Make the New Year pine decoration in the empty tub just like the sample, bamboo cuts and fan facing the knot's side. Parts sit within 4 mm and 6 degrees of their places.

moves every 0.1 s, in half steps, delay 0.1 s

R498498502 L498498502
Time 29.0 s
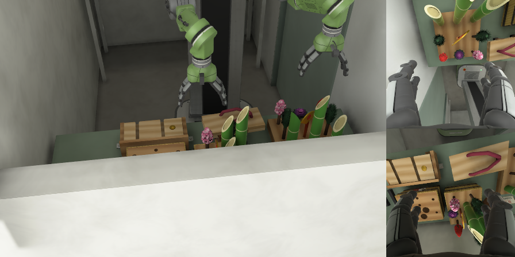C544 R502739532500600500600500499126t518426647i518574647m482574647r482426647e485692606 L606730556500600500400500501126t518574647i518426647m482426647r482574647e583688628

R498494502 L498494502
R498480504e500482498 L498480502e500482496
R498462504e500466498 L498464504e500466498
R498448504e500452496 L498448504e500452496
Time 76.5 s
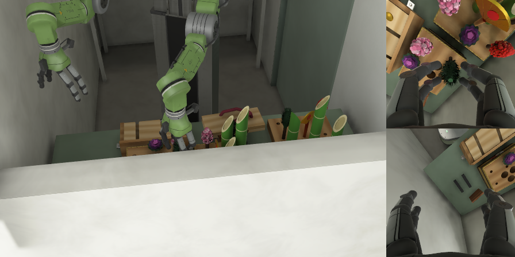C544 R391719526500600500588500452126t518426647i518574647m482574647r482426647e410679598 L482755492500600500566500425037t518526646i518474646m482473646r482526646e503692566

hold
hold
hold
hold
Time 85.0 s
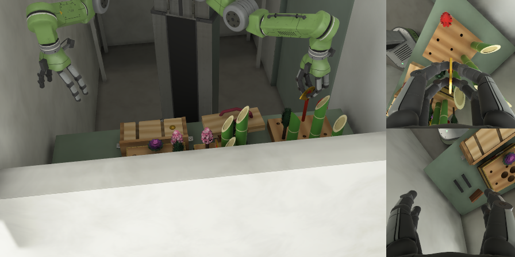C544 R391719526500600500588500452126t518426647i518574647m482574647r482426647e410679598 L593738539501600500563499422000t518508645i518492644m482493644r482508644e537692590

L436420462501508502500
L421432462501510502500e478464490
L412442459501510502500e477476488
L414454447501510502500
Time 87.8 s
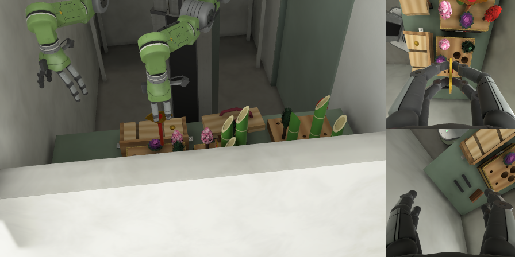C544 R391719526500600500588500452126t518426647i518574647m482574647r482426647e410679598 L469733504501600501513500401000t518508645i518492644m482493644r482508644e499685573

L486538502
L497524503
L501516502
L503510501
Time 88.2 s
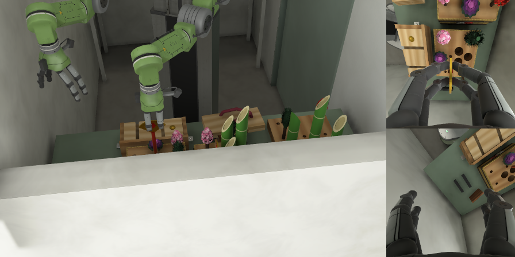C544 R391719526500600500588500452126t518426647i518574647m482574647r482426647e410679598 L464742504500600500511500401000t518508645i518492644m482493644r482508644e498689573

L501506502
L501502502
L501500502
hold
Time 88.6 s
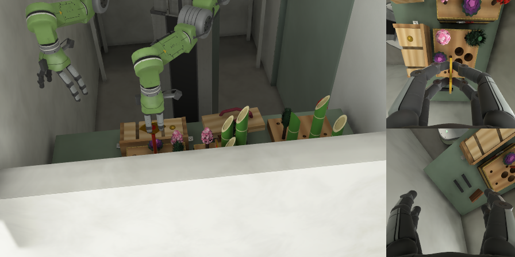C544 R391719526500600500588500452126t518426647i518574647m482574647r482426647e410679598 L464743504500600500511500401000t518508645i518492644m482493644r482508644e498690573

hold
hold
hold
L503498501
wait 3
L503508503500502500500
L503516503
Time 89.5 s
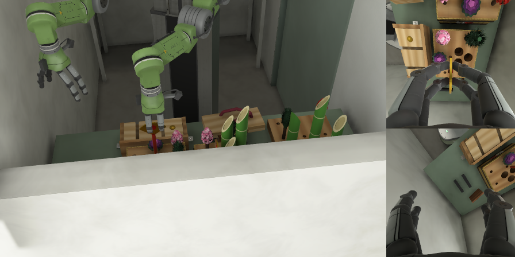C544 R391719526500600500588500452126t518426647i518574647m482574647r482426647e410679598 L464743504500600500511500401000t518508645i518492644m482493644r482508644e498690573

L501518504
L501516502
L501514502
L501514502
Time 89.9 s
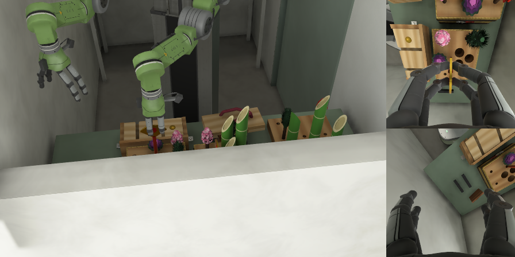C544 R391719526500600500588500452126t518426647i518574647m482574647r482426647e410679598 L465746504500600500510500400000t518508645i518492644m482493644r482508644e498692574

L501514502
L501512502
L501508504
hold
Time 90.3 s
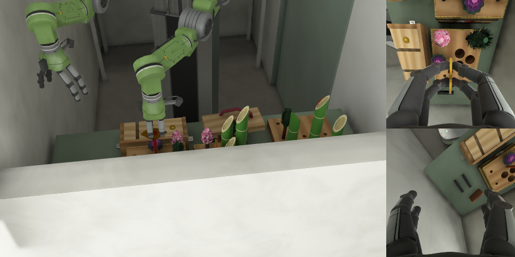C544 R391719526500600500588500452126t518426647i518574647m482574647r482426647e410679598 L465750504500600500510500400000t518508645i518492644m482493644r482508644e498693574

hold
hold
L501512502
L501528502
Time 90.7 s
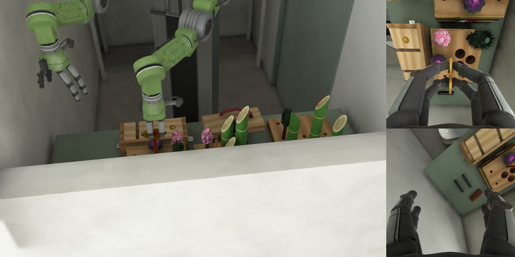C544 R391719526500600500588500452126t518426647i518574647m482574647r482426647e410679598 L465751504500600500510500400000t518508645i518492644m482493644r482508644e499693574

L501540502
L499542503
L501538502
L501528502t500494498i500508497m500508497r500492497
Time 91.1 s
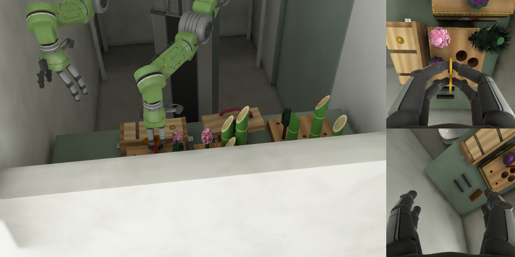C544 R391719526500600500588500452126t518426647i518574647m482574647r482426647e410679598 L464759504500600500510500401000t518508645i518492644m482493644r482508644e498696574

L501514502t500498499i500503499m500503499r500497499
Lt500501500i500499500m500499500r500501500
Lt500502500i500499500m500499500r500501500
Lt500502500i500498500m500498500r500502500
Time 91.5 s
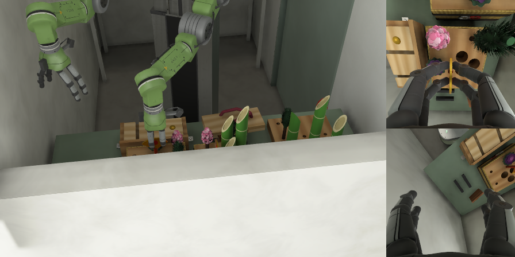C544 R391719527500600500588500452126t518426647i518574647m482574647r482426647e410679598 L464762504500600500510500400002t518509645i518491645m482491645r482509645e498697574

L500500500t500502500i500498500m500498500r500502500
Lt500504500i500496500m500496500r500504500
Lt500504500m500496500
Lt500505501i500495501m500495501r500505501
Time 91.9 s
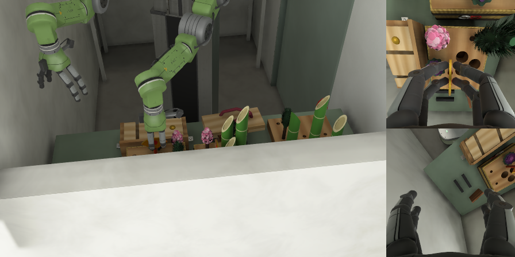C544 R391719526500600500588500452126t518426647i518574647m482574647r482426647e410679598 L464762504500600500510500400008t518512645i518488645m482489645r482512645e498697574

Li500495502m500495502r500504502
Lt500503502r500504502
Lt500502501i500497501m500497501
hold
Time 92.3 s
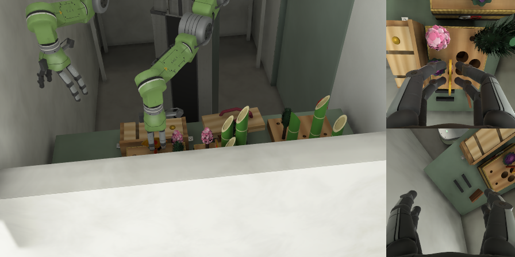C544 R391719526500600500588500452126t518426647i518574647m482574647r482426647e410679598 L464762504500600500510500400017t518517646i518483646m482483646r482516646e498697574

Lt500501500r500501500
hold
hold
hold
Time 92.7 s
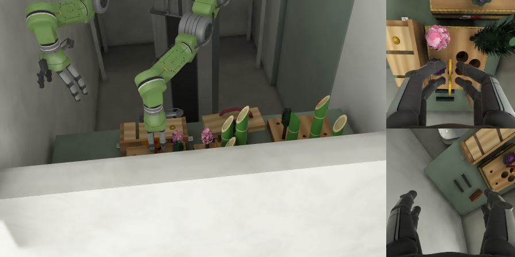C544 R391719526500600500588500452126t518426647i518574647m482574647r482426647e410679598 L464762504500600500510500400020t518518647i518482646m482482646r482517647e498697574

hold
hold
L501480502
L501460502t500503500i500497500m500497500r500503500
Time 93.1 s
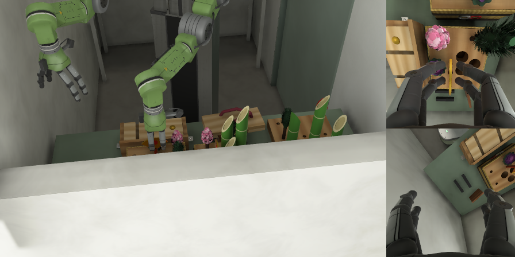C544 R391719526500600500588500452126t518426647i518574647m482574647r482426647e410679598 L464762504500600500510500400020t518518647i518482646m482482646r482518647e498697574

L504438505500498500500t500508500i500492500m500492500r500509500
L511430509500492500500t500511500i500489500m500489500r500511500
L524442516500480500500t500508500
L534464523502468499500
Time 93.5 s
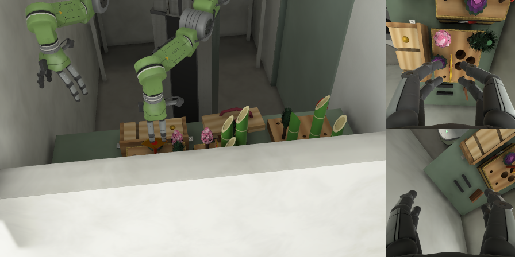C544 R391719526500600500588500452126t518426647i518574647m482574647r482426647e410679598 L466749505499600499514499401036t518527647i518474646m482474647r482526647e499694575

L541480525502462499500
L545486524502460499500
L546490525502460499500
L548490525500460500500
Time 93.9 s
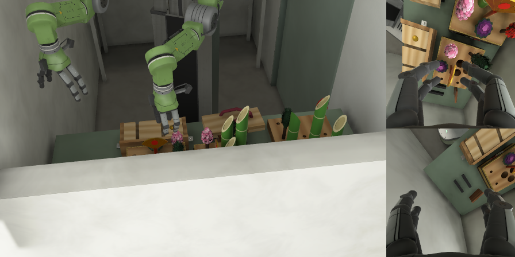C544 R391719526500600500588500452126t518426647i518574647m482574647r482426647e410679598 L474745510499600500540500408042t518529647i518471646m482471647r482529647e503692580

L548492525499460498500
L550494524501460497500
L549494522502460499500
L551494522500460500500
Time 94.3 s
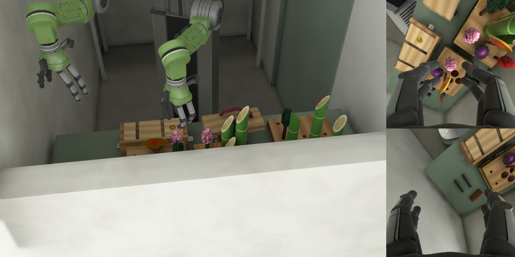C544 R391719526500600500588500452126t518426647i518574647m482574647r482426647e410679598 L483744514500600500561500421042t518529647i518471646m482471647r482529647e508691587

L553496521500460500500
L555496521500460500500
L558494519500460500500
L565494519502458499500
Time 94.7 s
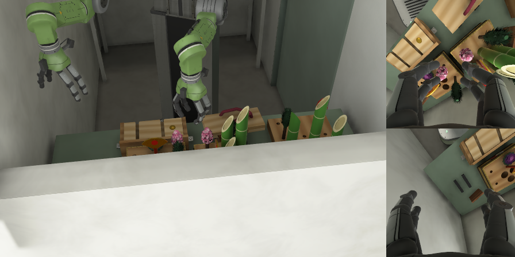C544 R391719526500600500588500452126t518426647i518574647m482574647r482426647e410679598 L495743518499600499584500445042t518529647i518471646m482471647r482529647e512691593

L574492516501460497500
L585492511499462498500
L600492506500468500500
L612492503500476500500
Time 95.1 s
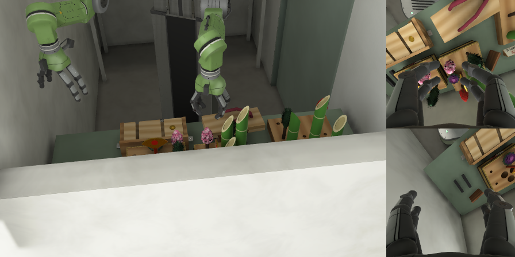C544 R391719526500600500588500452126t518426647i518574647m482574647r482426647e410679598 L511742521499600499596500471042t518529647i518471646m482471647r482529647e515689597

L615494506501484497500
L616498514501492497500
L613504527
L612510536
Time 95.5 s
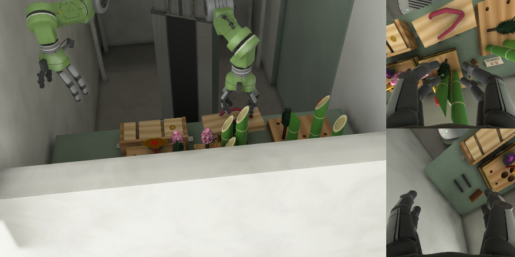C544 R391719526500600500588500452126t518426647i518574647m482574647r482426647e410679598 L535741522499600500598501481042t518529647i518471646m482471647r482529647e518689597

L608514544499502498500
L605516549499504498500
L605518553499506498500
L603520556499506498500
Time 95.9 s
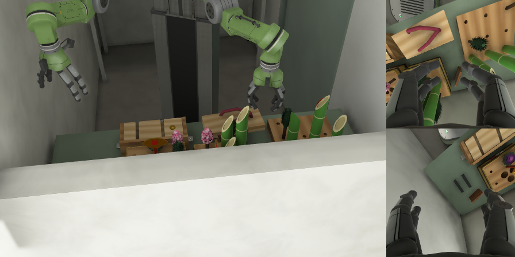C544 R391719526500600500588500452126t518426647i518574647m482574647r482426647e410679598 L557744531499600500598501479042t518529647i518471646m482471647r482529647e521692598

L601520556499506498500
L603520556501508497500
L603520556501508497500
L601522556499506498500
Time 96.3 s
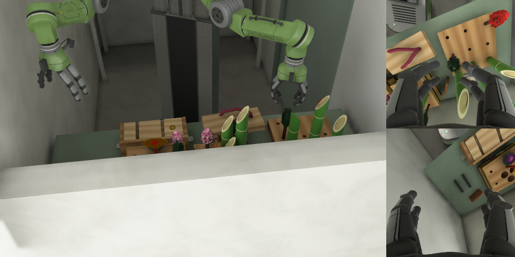C544 R391719526500600500588500452126t518426647i518574647m482574647r482426647e410679598 L576748541499600500597501476042t518529647i518471646m482471647r482529647e525695598

L600524557499506498500
L601524556501508497500
L601526554501508497500
L596528552499506498500
